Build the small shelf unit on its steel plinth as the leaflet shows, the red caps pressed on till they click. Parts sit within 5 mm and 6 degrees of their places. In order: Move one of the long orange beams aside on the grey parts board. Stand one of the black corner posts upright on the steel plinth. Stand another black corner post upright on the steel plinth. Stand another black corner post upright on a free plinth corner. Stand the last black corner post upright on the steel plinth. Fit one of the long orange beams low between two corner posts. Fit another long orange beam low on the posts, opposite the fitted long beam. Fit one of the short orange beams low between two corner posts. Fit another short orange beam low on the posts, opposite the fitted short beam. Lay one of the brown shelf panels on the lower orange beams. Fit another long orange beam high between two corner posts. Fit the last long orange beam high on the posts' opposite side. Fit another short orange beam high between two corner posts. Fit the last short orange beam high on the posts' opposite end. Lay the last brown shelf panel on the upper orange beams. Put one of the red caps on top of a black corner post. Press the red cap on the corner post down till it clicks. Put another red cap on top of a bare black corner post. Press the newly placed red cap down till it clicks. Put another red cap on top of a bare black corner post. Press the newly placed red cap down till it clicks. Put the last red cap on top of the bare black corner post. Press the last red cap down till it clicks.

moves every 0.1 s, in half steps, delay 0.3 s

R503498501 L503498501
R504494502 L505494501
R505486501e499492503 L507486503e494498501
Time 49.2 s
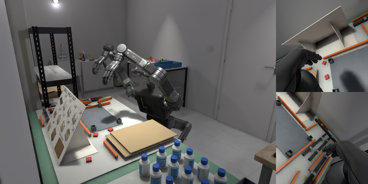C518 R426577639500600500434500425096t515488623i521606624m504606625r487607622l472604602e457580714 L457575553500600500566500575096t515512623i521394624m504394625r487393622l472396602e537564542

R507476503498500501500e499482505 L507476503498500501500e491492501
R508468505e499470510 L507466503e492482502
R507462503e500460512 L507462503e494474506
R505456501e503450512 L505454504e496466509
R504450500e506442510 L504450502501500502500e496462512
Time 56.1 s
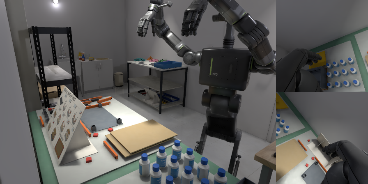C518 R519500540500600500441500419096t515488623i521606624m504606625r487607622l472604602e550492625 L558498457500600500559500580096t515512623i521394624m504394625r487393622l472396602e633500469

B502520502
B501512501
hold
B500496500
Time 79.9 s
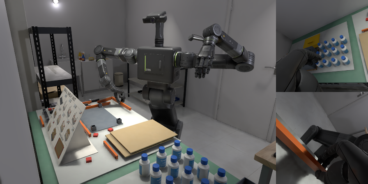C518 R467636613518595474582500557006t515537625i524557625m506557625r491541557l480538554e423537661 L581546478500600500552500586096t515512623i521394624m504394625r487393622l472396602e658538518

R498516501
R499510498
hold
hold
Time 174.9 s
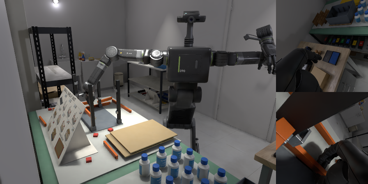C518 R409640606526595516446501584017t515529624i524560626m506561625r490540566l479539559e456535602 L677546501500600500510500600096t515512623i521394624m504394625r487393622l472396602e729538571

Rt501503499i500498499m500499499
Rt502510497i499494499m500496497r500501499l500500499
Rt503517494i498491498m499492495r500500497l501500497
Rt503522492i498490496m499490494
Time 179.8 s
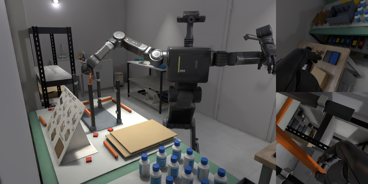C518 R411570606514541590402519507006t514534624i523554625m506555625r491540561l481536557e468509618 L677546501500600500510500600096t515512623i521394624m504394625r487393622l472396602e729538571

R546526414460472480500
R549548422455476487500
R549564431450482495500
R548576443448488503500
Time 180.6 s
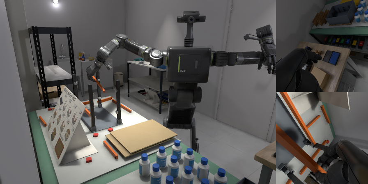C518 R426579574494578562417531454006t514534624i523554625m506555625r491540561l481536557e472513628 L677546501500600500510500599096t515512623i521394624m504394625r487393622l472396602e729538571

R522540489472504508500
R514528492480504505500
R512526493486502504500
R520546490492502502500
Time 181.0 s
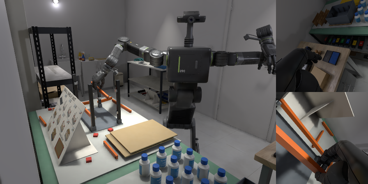C518 R433594568489593535416510447006t514534624i523554625m506555625r491540561l481536557e475519636 L677546501500600500510500599096t515512623i521394624m504394625r487393622l472396602e729538571

R529570487
R531574489
R524562493e480528486
R515536498e491518496
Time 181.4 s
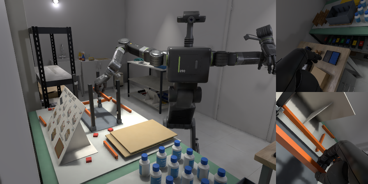C518 R437601566486596525414501448006t514534624i523554625m506555625r491540561l481536557e476522638 L677546501500600500510500599096t515512623i521394624m504394625r487393622l472396602e729538571

Re497506499
R502498499500500500500
hold
hold
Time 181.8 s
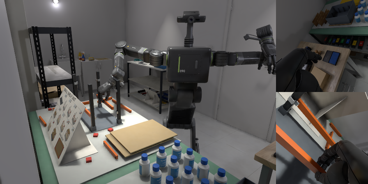C518 R441614565486596525414501448006t514534624i523554625m506555625r491540561l481536557e471527634 L677546501500600500510500599096t515512623i521394624m504394625r487393622l472396602e729538571

hold
hold
R499498498
hold
R499498498
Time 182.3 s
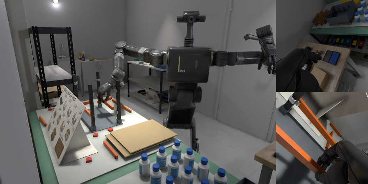C518 R442614565486596524414501448006t514534624i523554625m506554625r491540561l481536557e471527634 L677546501500600500510500599096t515512623i521394624m504394625r487393622l472396602e729538571

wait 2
R507498503
R513498506501502502500
R517498509501504502500
R516498507501504502500
R510500508
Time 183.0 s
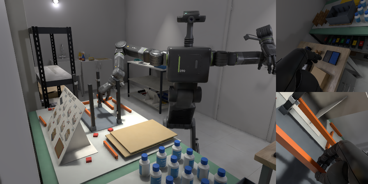C518 R442614566486596525414501448006t514534624i523554625m506555625r491540561l481536557e471527634 L677546501500600500510500599096t515512623i521394624m504394625r487393622l472396602e729538571

R508500509
R509498511502494499500
R512498509502490499500
R513504506500490500500
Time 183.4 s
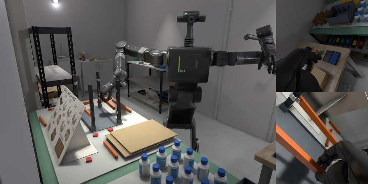C518 R445614568486596525413500450006t514534624i523554625m506554625r491540561l481536557e472527635 L677546501500600500510500599096t515512623i521394624m504394625r487393622l472396602e729538571

R512510500
hold
R502502496
hold
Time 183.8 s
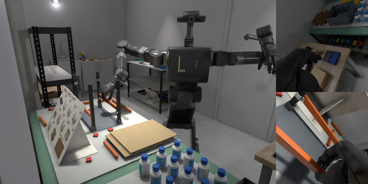C518 R447615570484596525416500446006t514534624i523554625m506554625r491540561l481536557e474525637 L677546501500600500510500599096t515512623i521394624m504394625r487393622l472396602e729538571

hold
hold
R501500497499498498500
R501502497
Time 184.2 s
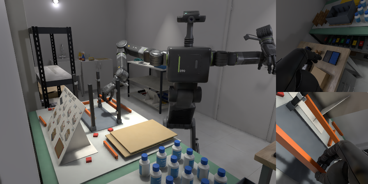C518 R447616570484596524416500445006t514534624i523554625m506554625r491540561l481536557e474526637 L677546501500600500510500599096t515512623i521394624m504394625r487393622l472396602e729538571

R501506497
R501508497
R501510497
R501510497
R501510497
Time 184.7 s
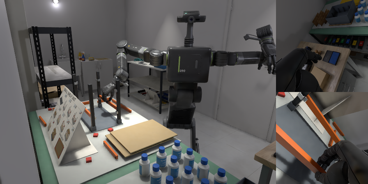C518 R447617570485596524417501445006t514534624i523554625m506554625r491540561l481536557e474526637 L677546501500600500510500599096t515512623i521394624m504394625r487393622l472396602e729538571

R501508497
R501506497
hold
hold
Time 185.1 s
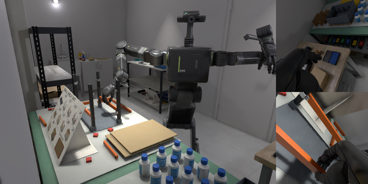C518 R447619569485596524417501445006t514534624i523554625m506554625r491540561l481536557e473527636 L677546501500600500510500599096t515512623i521394624m504394625r487393622l472396602e729538571

hold
Rt502514496i499492497m500493497l500500501
R500498500t501505499i500497499m500498499l500500501
R502486496t500499500i500501500m500501500l501500500
R505474492t500499500i499502500l501500500
R505466490t500499500i499502500m500502500
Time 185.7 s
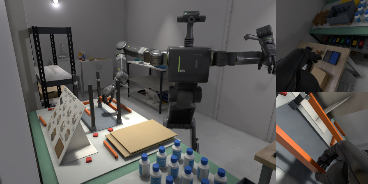C518 R447620569485596524417500445006t514533624i523554625m506554625r491540561l481536557e472527636 L677546501500600500510500599096t515512623i521394624m504394625r487393622l472396602e729538571

R507462489t500498500i500502500m500502500
R505442478504500500500t500495500i500507500m500508500r500500501l500501501e507490503
R505416469506502499500t501492500i501511500m500512500r500500502l499502502
R504396465506502499500t501495500i501510500
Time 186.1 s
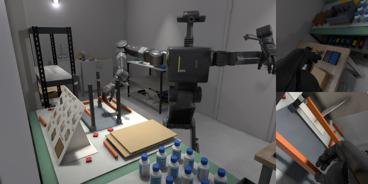C518 R448615568485596524417501445010t514532625i523557625m506556625r491540561l481536557e474526637 L677546501500600500510500599096t515512623i521394624m504394625r487393622l472396602e729538571

R505388469r500500502l499502502
R506384475503500501500r499500502l500501501e512486512
R506380487l500501501e516492519
R507378500501498502500r500500502
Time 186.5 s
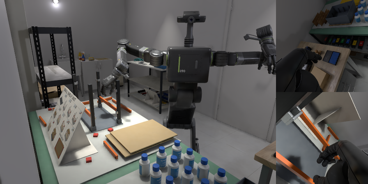C518 R449598563486595527416503446028t515525625i524567625m506568625r491540563l479538559e475523637 L677546501500600500510500600096t515512623i521394624m504394625r487393622l472396602e729538571

R504382511498498501500
R497384523496500500500e535498535
R491394528495500499500e523526530
R492432521495500499500e511534522
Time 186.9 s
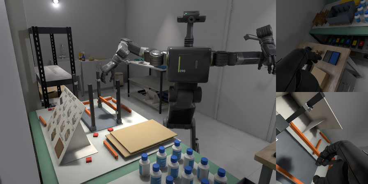C518 R451573561484595527417502445029t515525625i524568625m506569625r490540565l479539560e478520640 L677546501500600500510500599096t515512623i521394624m504394625r487393622l472396602e729538571

R495474508
hold
hold
R500500496
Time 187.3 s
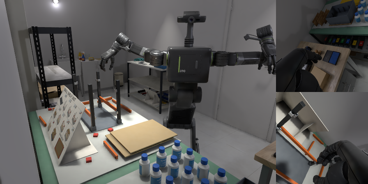C518 R450556566485596523417500445029t515525625i524568625m506569625r491540566l479539560e483523645 L677546501500600500510500599096t515512623i521394624m504394625r487393622l472396602e729538571

hold
hold
B499494506
B497482516
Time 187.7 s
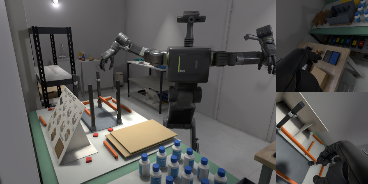C518 R450556566485596524417500445029t515525625i524568625m506569625r491540566l479539560e482523645 L677546501500600500510500599096t515512623i521394624m504394625r487393622l472396602e729538571

B495469528
B494458538
B494449546
B493442551
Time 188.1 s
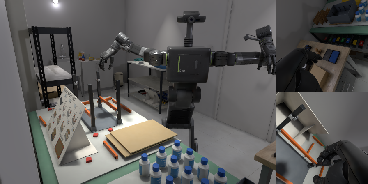C518 R448555563483596523418500442029t515525625i524568625m506569625r491540566l479539560e479523644 L678547504500600500507500600096t515512623i521394624m504394625r487393622l472396602e727538574

B492440553
B492440554
B493444551
B494450545
